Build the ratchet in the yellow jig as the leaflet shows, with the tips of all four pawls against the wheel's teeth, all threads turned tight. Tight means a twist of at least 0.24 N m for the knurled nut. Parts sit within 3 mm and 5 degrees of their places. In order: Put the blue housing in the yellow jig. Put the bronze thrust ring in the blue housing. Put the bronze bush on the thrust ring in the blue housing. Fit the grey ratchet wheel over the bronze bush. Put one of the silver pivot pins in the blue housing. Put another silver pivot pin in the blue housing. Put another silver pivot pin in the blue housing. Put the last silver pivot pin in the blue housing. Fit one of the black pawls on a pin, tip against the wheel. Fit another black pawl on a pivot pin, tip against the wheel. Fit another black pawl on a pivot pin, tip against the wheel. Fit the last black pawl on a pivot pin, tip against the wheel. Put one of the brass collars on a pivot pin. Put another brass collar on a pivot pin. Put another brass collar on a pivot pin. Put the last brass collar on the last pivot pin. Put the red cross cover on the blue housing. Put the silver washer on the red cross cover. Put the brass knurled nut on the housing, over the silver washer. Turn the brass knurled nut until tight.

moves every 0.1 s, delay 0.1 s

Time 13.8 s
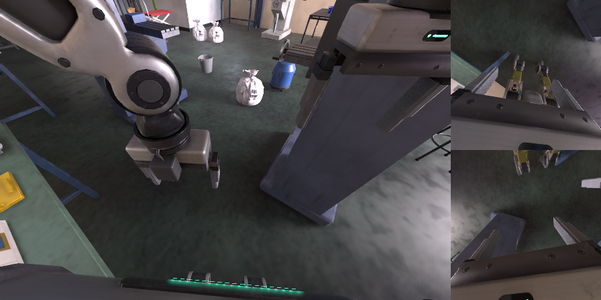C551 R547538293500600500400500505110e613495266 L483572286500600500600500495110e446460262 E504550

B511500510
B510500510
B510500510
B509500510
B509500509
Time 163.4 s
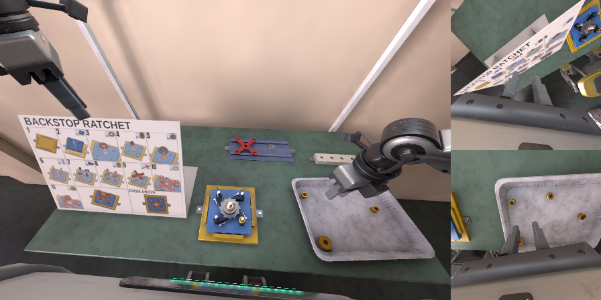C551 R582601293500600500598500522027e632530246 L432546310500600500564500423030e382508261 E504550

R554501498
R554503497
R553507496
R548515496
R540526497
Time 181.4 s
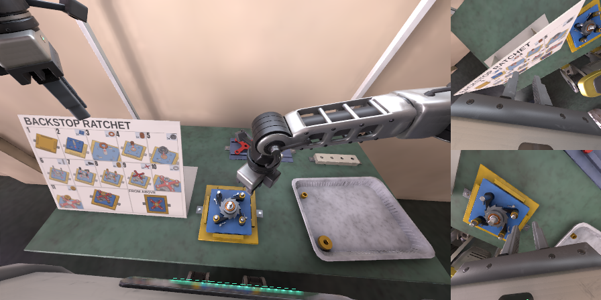C551 R526602298501600501570499572027e596532294 L432546310500600500564500423030e382508261 E504550

R549500504499482500503
R549501504500482500500
R549504504500482500500
R548509504500482500500
R542517504500483500500
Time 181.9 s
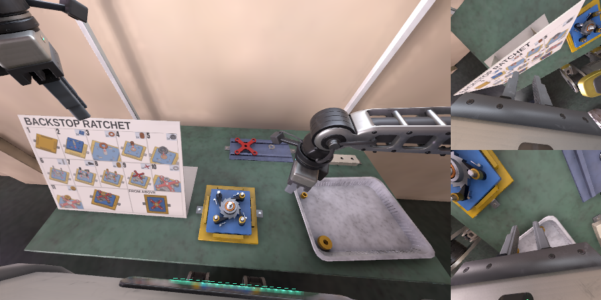C551 R553602301500600500542500591030e618529275 L432546310500600500564500423030e382508261 E504550

R534527503500483499500
R523530502500485499500e505506491
R512527501500488500500
R504518501500493500500
R501508500
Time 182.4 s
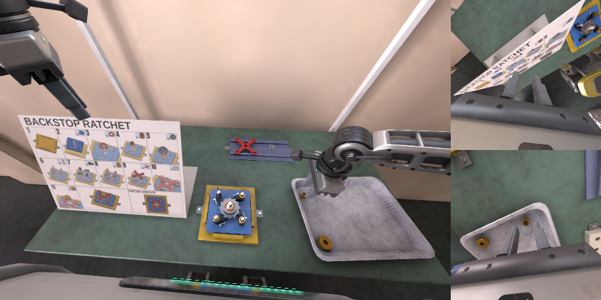C551 R569615302500600500515500599030e625533265 L432546310500600500564500423030e382508261 E504550

hold
hold
hold
hold
R500503500500497500500
R500506500500495500500
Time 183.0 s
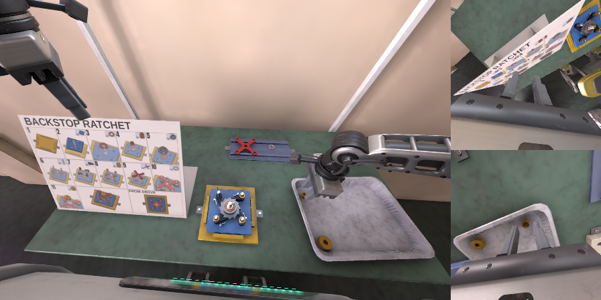C551 R569617302500600500512500599030e624533265 L432546310500600500564500423030e382508261 E504550

R500508500500494500500
R500508499501495500500
R501510499501497500500
R501512500500499500500
R500509501
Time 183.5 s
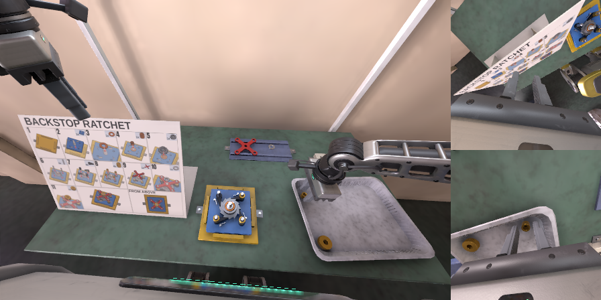C551 R569622302500600501504499600030e624535266 L432546310500600500564500423030e382508261 E504550

hold
hold
R500499500500500500470
hold
hold
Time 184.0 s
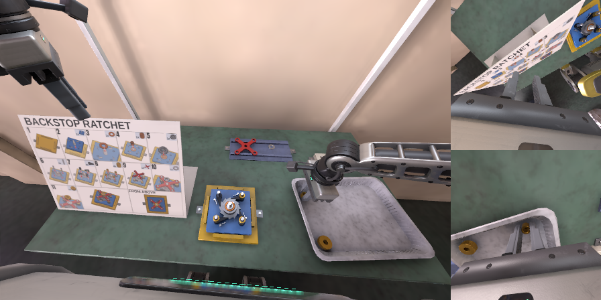C551 R569623302500600500504500600017e623536267 L432546310500600500564500423030e382508261 E504550

hold
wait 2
R500486500500501500500
R498472500500503500500
R491463499500508500500
R483461499500514500500
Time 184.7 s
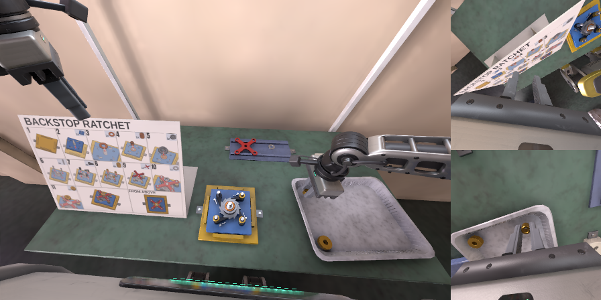C551 R568615302500600501508499600017e624534265 L432546310500600500564500423030e382508261 E504550

R471468499500517500500e490487519
R460477498500518500500
R454487498499518500500
R452493498499518500500
R451497498500519500500
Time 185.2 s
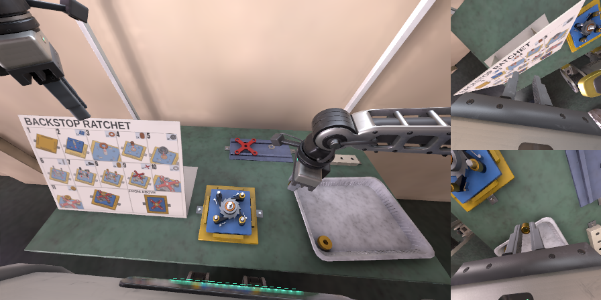C551 R549602301500600500539500592017e617529276 L432546310500600500564501423030e382508261 E504550

R450499498501519500500
R450501498501518500500e457503533
R450501498500518501500
R451500498500519501500
R451500498500519501500
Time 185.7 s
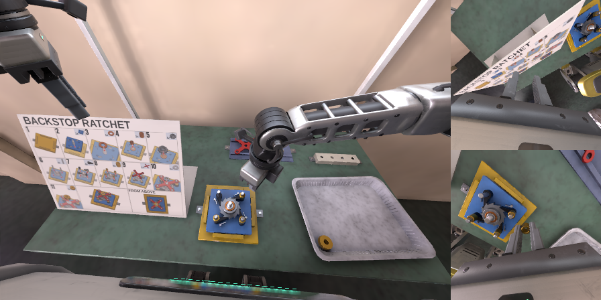C551 R522601299501600500568499573017e595530295 L432545310500600500564500423030e382508261 E504550

R451502498500518500500
R454504498500517500500
R466509498500514500500
R480512499501511501500
R491509500
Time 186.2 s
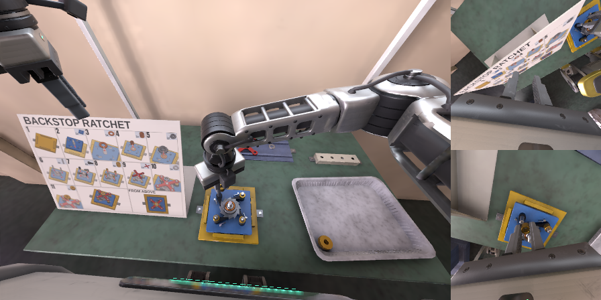C551 R499604298501600500587499550017e571535302 L432545310500600500564500423030e382508261 E504550

hold
R500501500500500500500
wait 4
R500501500
R500503499499500500500
R500505499
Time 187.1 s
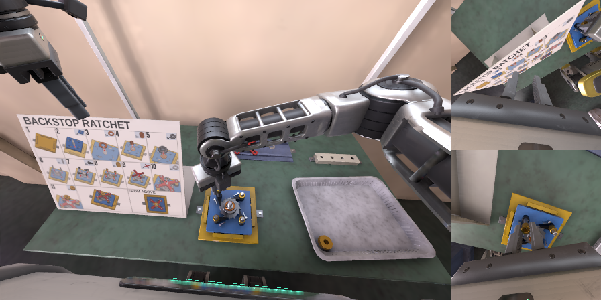C551 R498606298500600501588499547017e568537303 L432545310500600500564500423030e382508261 E504550

R500505500
R500505500
R500505500
R500505500
R500505500
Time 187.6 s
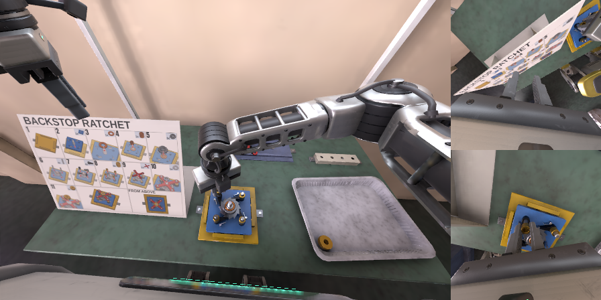C551 R498608298500600500588500547017e568539302 L432545310500600500564500423030e382508261 E504550

R500506500
R500506500
R500505500
R500505500
R500505500
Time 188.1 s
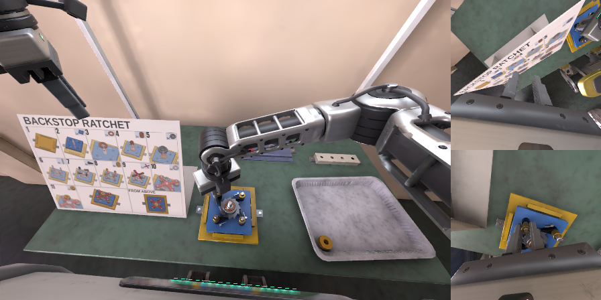C551 R498611298501600500588500547017e568540302 L432545310500600500564500423030e382508261 E504550

R499505500
R500504500
hold
hold
hold
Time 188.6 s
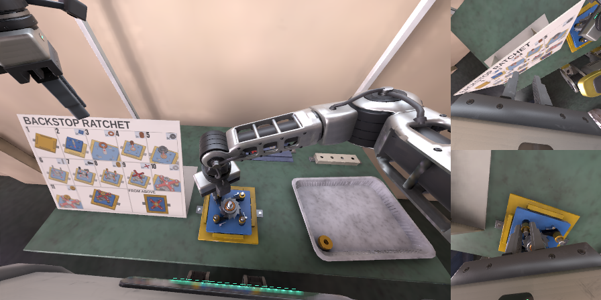C551 R498614298500600500588500547017e568542302 L432545310500600500564500423030e382508261 E504550

R500500500500500500510
hold
hold
hold
R500493500
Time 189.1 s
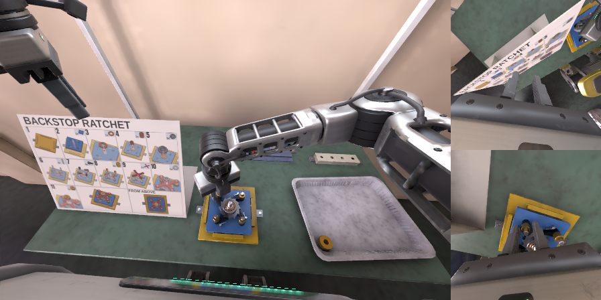C551 R498614298500600500588500547027e568542302 L432545310500600500564500423030e382508261 E504550

R500481500
R501474504500501500500
R504474510500503500500
R510480521500505500506
R516488534500508500500
